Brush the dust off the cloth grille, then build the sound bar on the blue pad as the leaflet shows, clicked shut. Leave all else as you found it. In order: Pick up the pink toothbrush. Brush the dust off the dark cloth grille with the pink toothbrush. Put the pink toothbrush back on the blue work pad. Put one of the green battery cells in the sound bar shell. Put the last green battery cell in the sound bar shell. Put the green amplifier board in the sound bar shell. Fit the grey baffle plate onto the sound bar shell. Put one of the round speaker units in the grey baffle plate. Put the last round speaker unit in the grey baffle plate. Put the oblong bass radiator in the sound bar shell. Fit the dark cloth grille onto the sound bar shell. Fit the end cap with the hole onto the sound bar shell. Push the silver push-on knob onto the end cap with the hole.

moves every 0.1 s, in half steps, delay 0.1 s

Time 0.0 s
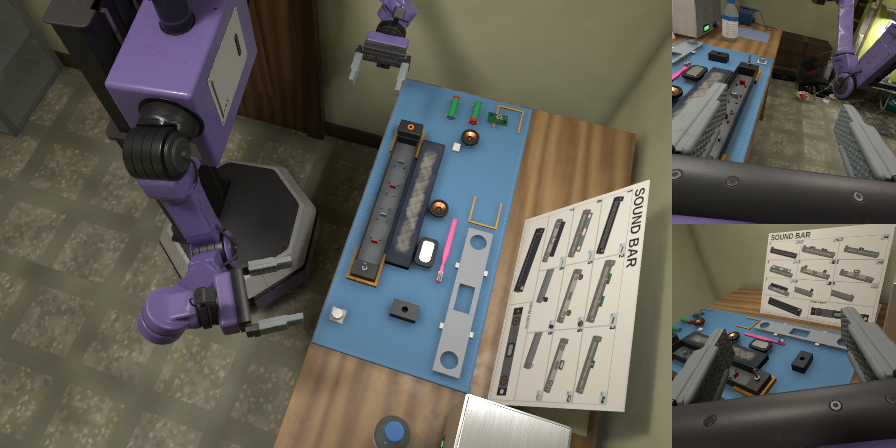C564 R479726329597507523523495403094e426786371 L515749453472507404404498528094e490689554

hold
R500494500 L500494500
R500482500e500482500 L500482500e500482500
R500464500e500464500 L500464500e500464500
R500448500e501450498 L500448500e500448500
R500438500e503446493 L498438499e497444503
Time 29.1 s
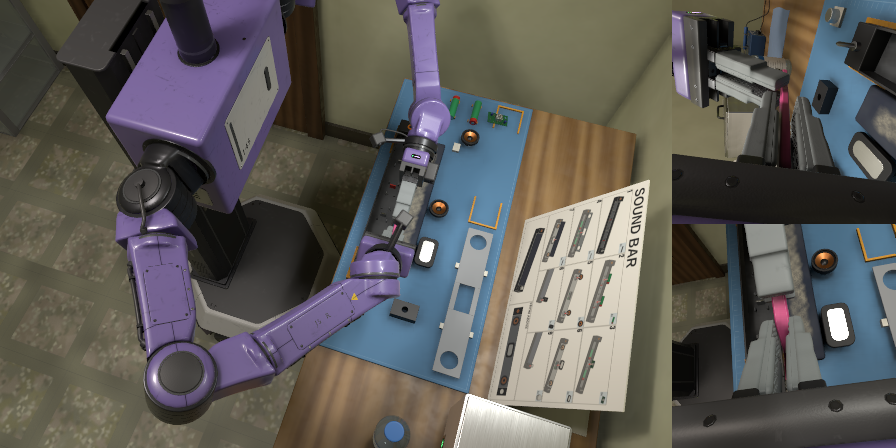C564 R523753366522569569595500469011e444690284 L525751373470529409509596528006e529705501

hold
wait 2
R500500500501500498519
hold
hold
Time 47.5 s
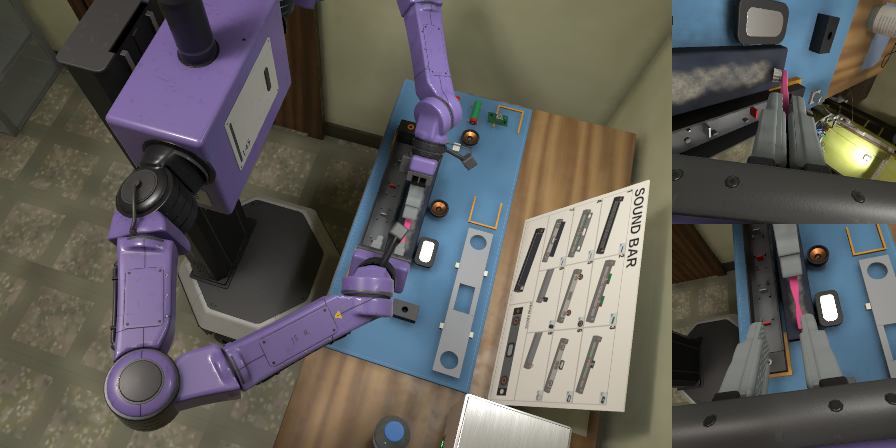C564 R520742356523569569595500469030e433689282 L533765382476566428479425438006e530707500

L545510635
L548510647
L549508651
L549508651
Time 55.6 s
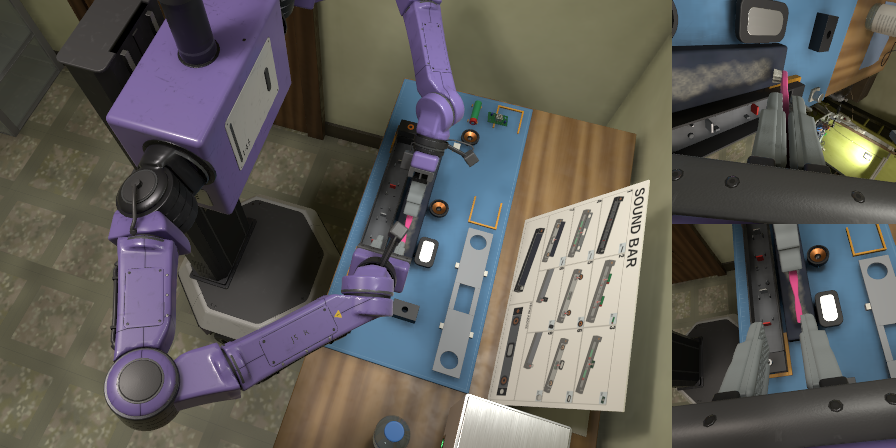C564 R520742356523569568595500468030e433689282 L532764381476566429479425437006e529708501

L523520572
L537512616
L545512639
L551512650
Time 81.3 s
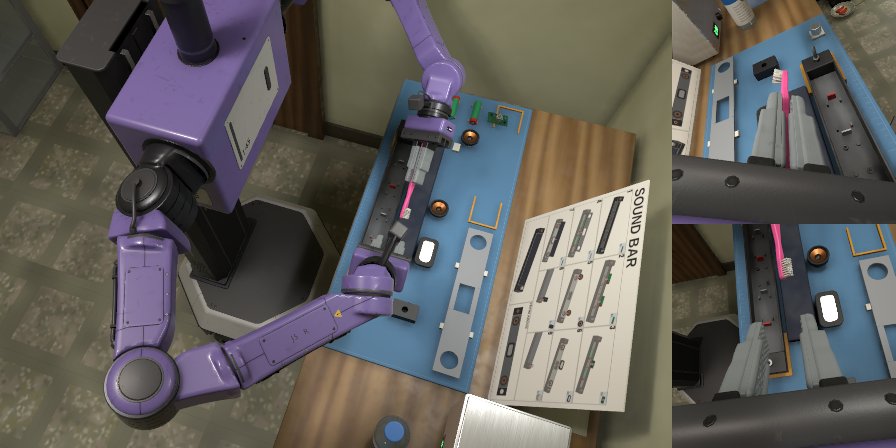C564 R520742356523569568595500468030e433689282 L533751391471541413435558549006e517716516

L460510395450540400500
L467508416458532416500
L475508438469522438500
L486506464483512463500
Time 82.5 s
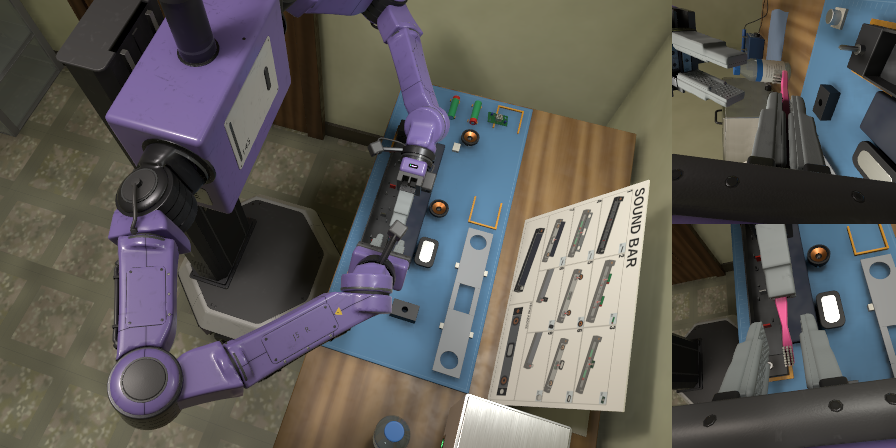C564 R520745358524569568595500467030e434689282 L524753369470529409510596528006e521729500

R509540536
R507526525
R505516515
R503506508500500500500
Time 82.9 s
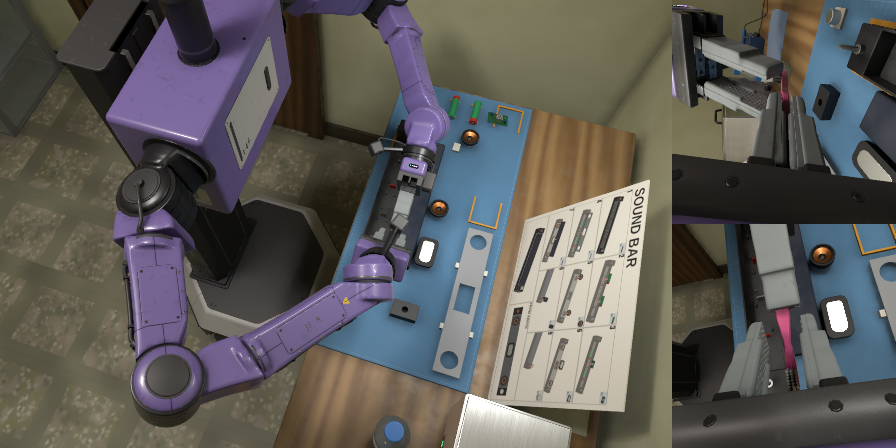C564 R522752364524569568594500466030e440690283 L524753369470529409510596528006e521729500

R501502503
hold
R500500500500500500470
hold
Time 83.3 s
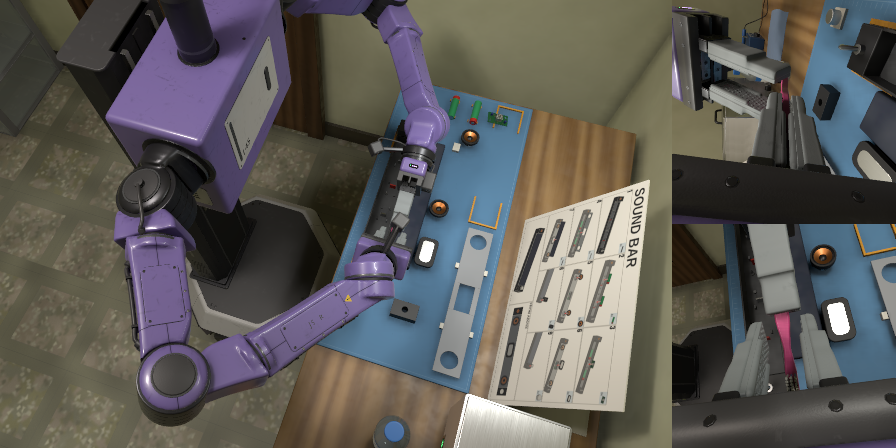C564 R522753365524569568594500466030e442690283 L524753369470529409510596528006e521729500

hold
hold
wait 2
L500498500500500500524
hold
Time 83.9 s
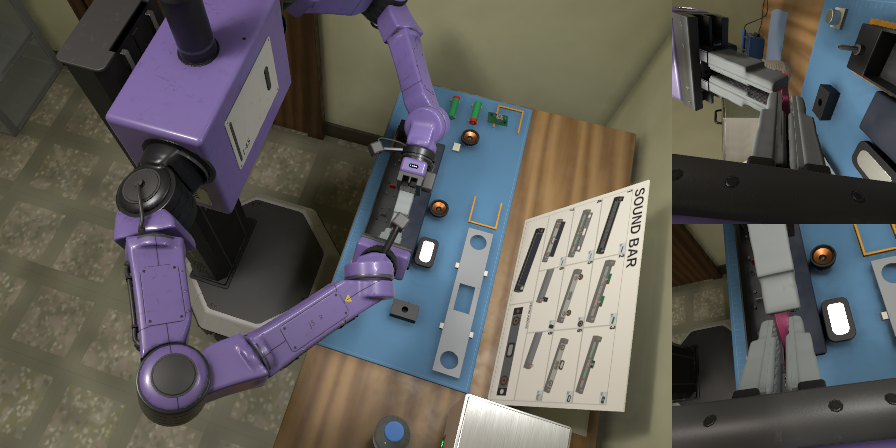C564 R522753365524569568594500466011e442690283 L524753369470529409510596528006e521729500

hold
hold
L501498507
L505494519
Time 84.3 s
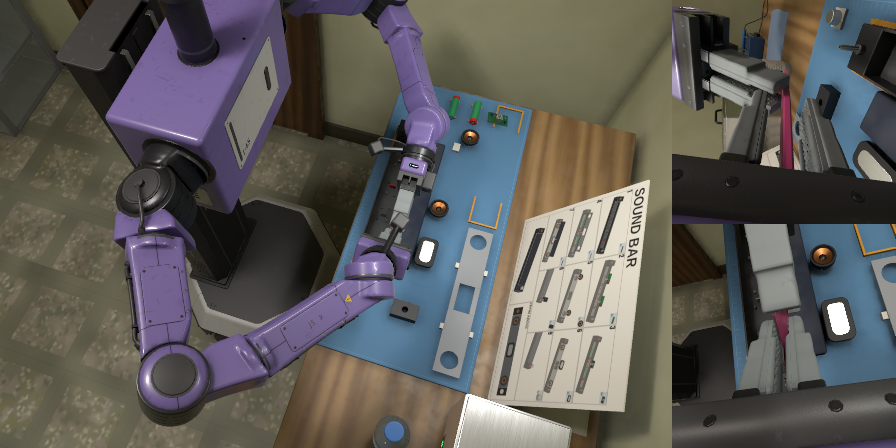C564 R522753365524569568594500466011e442690283 L524752369470529409510596528030e521729500

L514486545
L525478573
R506504500 L532474593502498505500
R520512504495500502500 L532474597508496512500
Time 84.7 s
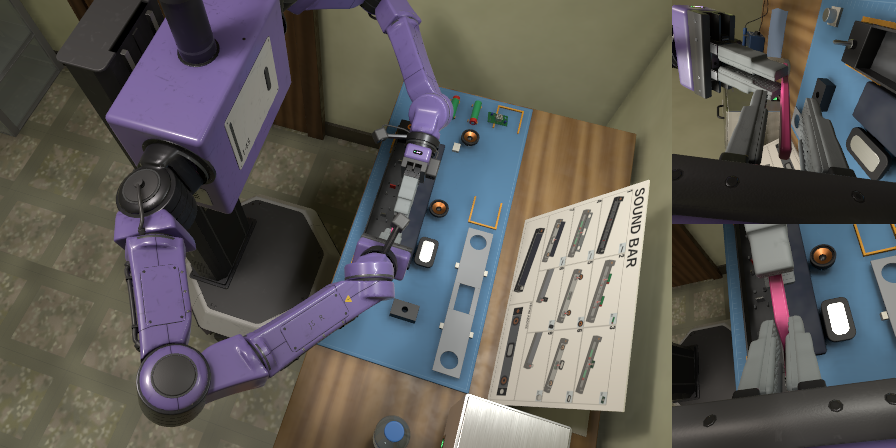C564 R522753365524569568594500466011e442690283 L527750377470530409510596528030e519727505

R546530510490498504500 L531480588521488528504
R576550516482498508500 L529492572536480545500
R598568520475498507500 L527504561548472558500
R610578521473498508500 L524510553555464567500
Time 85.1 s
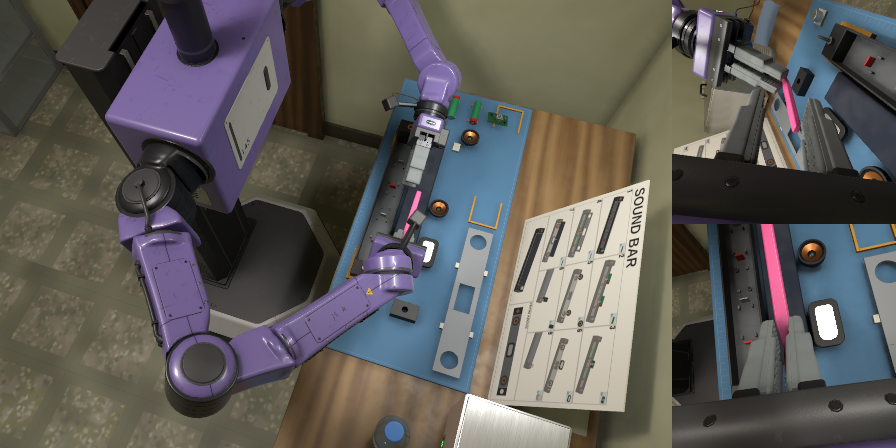C564 R531759367521574563594501467011e451690286 L532747392471537412490591541034e515720516

R610586521471498508500 L523514550557458568500
R606588521474500507500 L522514548557452568500
R586584517477500504500 L522514548557448566500
R562574512484500502500 L522514548556444564500e501472507
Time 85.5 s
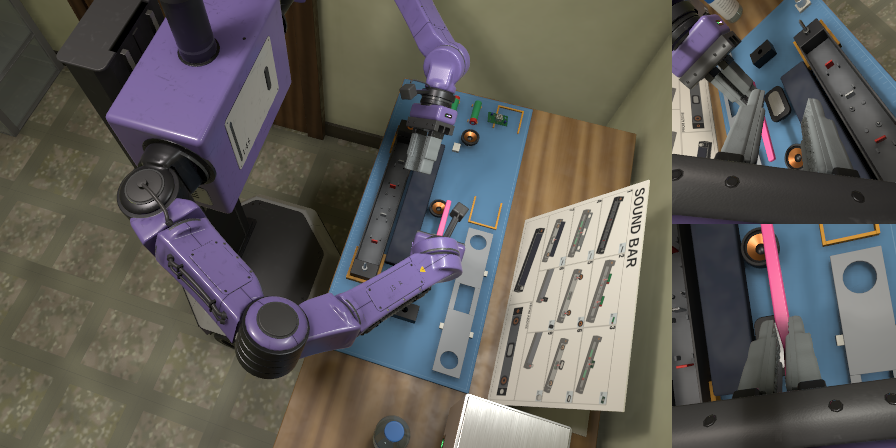C564 R549773370516584551595502468011e473692299 L536749400474554420445560558034e515711520

R535560505489500500500 L524514548556440559500e503474503
R517546500 L522514548555436557500e500482504
R504530500 L524514548554432554500e504478500
R501518498 L523514550553430551500e504478500
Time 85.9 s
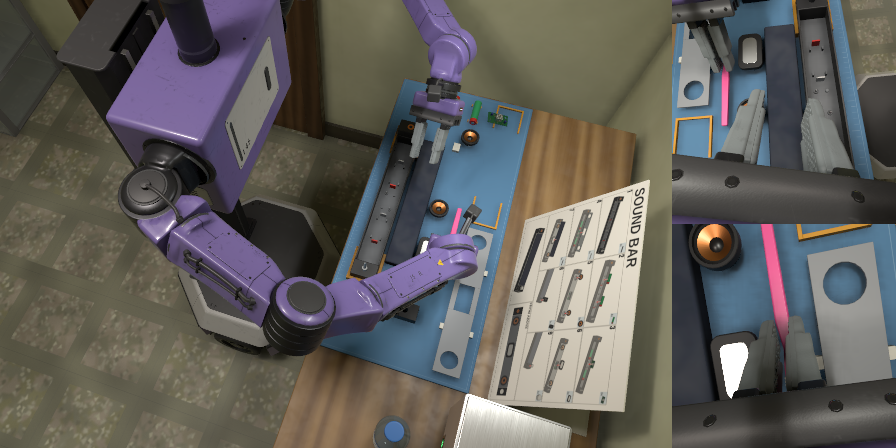C564 R556783372515587546595500469011e482697309 L540752409478571433412516545034e515706521

R500510500 L523516550552426547500e504482500
L523516550550424542500
L523516550549420539500
L525516549547418534500
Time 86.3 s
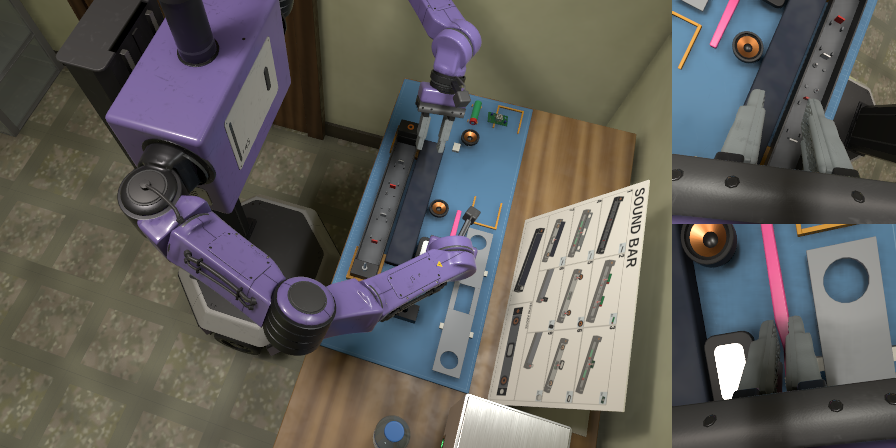C564 R555785371515587546595500468011e482698309 L544755418483584448402481502034e516703521

L525516551546414531500
L525518551545414527500
L525518551544412524500
L525518551542410519500
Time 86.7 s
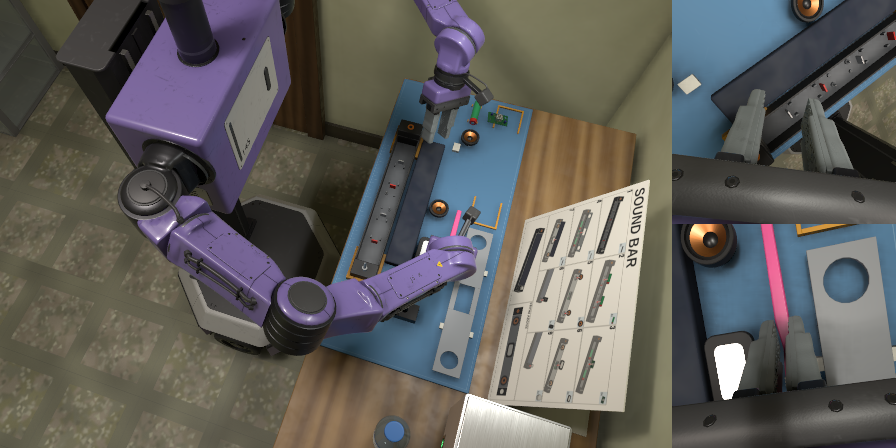C564 R555785371515587546595500468011e482698309 L548758426489593465419471448034e517701521

L525518551540408514500
L525516551539406509500e507498492
L525518551537406504500e508502490
L523518550537406500500e507502492
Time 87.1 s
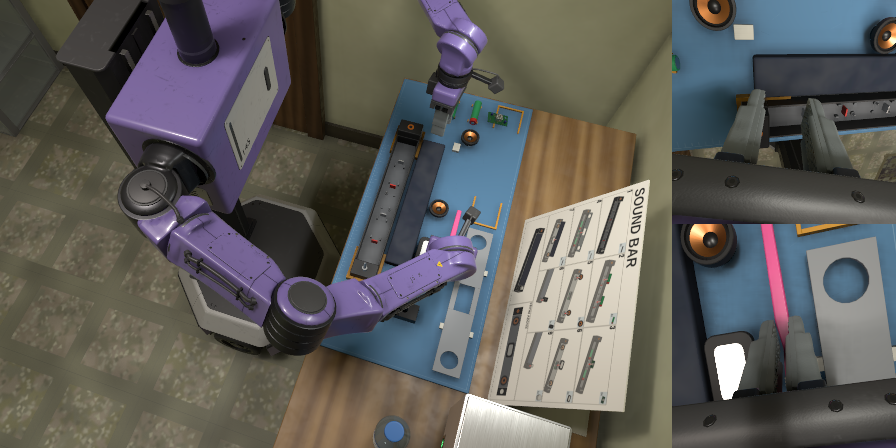C564 R556785371515587546595500468011e482698309 L553761435495599484462483409034e518699519

L523518550535406495500e508502490
L523518550533404492500
L525518551531404487500
L524518553531404482500
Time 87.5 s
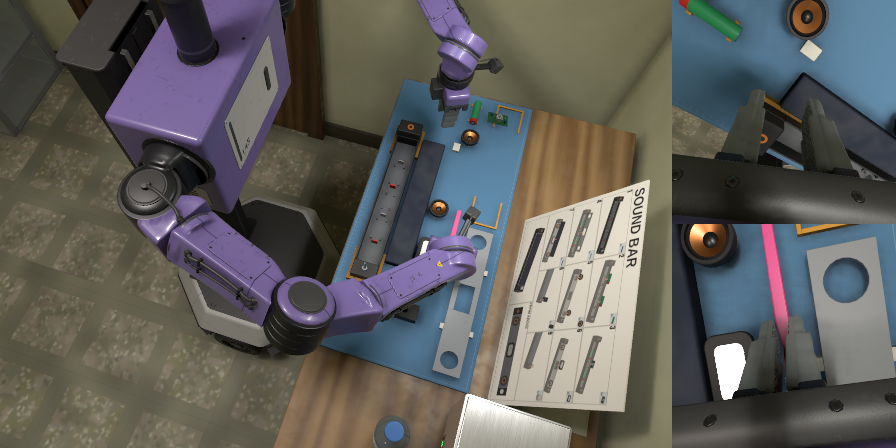C564 R556785371515587546595500468011e482698309 L557764444502600503518503402034e519700518

L524518553529406477500
L525518551526408472500
L525518549524410467500
L524518548523412464500
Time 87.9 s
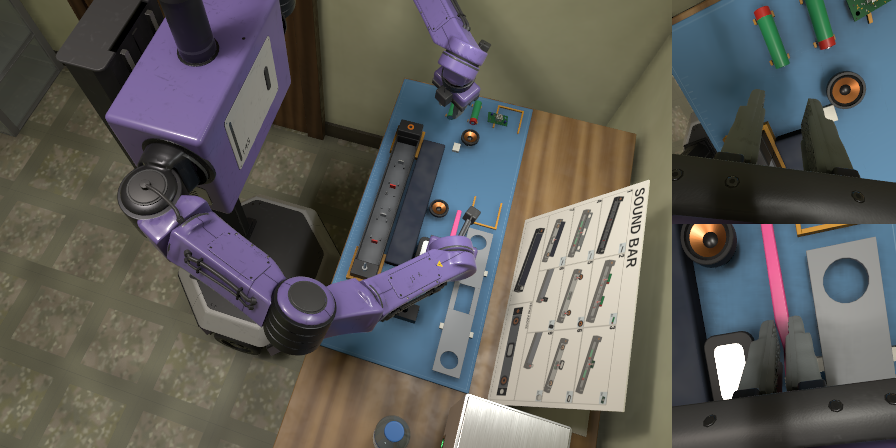C564 R556785371515587546595500468011e482698309 L561767453508597523569511428034e521700516

L520516542520424467500
L513512531515444474500
L509508521509466484500
L504504510506484491500
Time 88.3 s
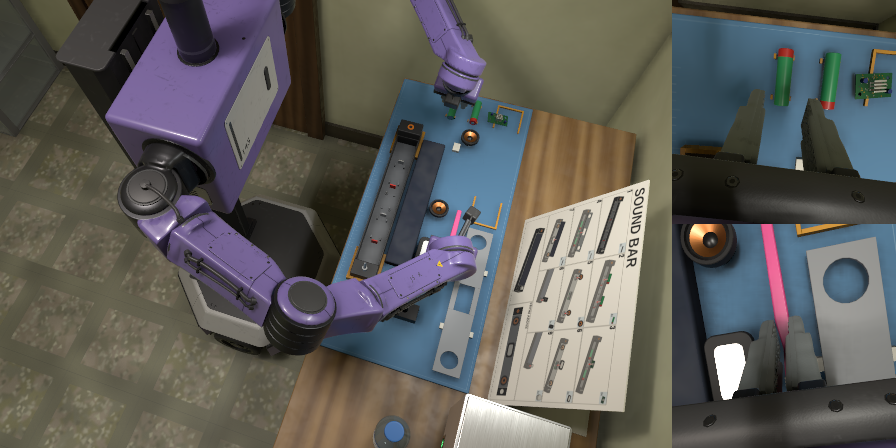C564 R556785371515587546595500468011e482698309 L564769460513592537593502464034e522701514

hold
hold
L501500498500500500500
hold
R500502500500500500510
